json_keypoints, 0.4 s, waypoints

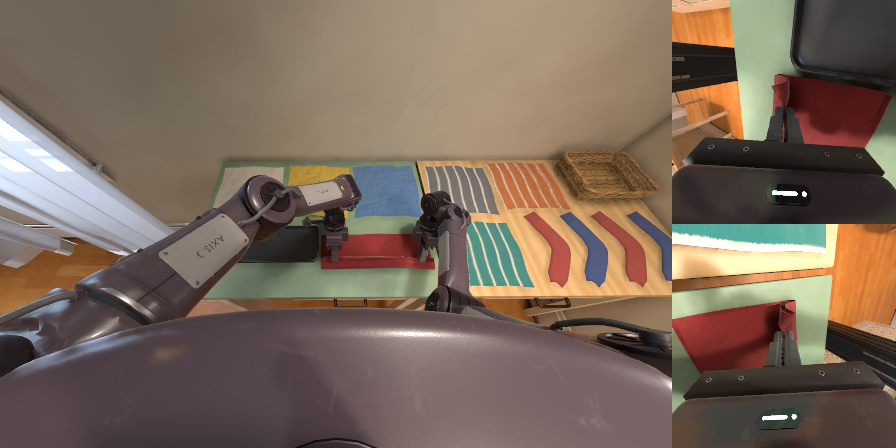R 406 -299 812, -50 1 -87, -87 -1 50, 3. L 407 4 813, -50 -1 -86, 86 0 -50, 4. Base. Head 0 60. Camera 123 -2 1548, 49 0 -87, 0 -100 0
{"right": {"points": [466.5, -299.9, 916.3, 416.1, -299.1, 806.8, 396.6, -299.3, 818.1]}, "left": {"points": [467.8, 4.4, 916.6, 417.5, 3.7, 807.1, 397.0, 3.7, 819.0]}, "base": [0.0, 0.0, 0.000], "head": [0.001, 1.051]}

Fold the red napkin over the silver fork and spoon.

{"right": {"points": [466.0, -299.7, 916.7, 428.0, -299.3, 800.1, 384.2, -299.7, 825.3]}, "left": {"points": [466.7, 4.4, 916.9, 428.7, 4.6, 800.3, 385.1, 4.1, 825.4]}, "base": [0.1, 0.1, 0.000], "head": [0.001, 1.049]}
